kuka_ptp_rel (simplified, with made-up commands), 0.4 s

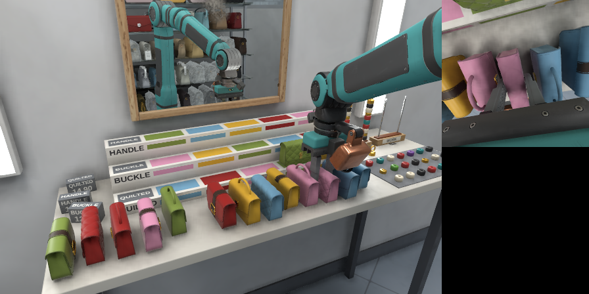R joints 17 -1 114 0 67 164, 598 -168 54, 0 0 -100, -2 -100 0, 33. Base. Camera 77 345 436, 84 -37 -40, -41 -91 -1

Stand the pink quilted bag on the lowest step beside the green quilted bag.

PTP_REL {A1 -0.06, A2 -0.38, A3 -0.85, A4 -0.01, A5 1.23, A6 0.06}
GRIP(0.0)
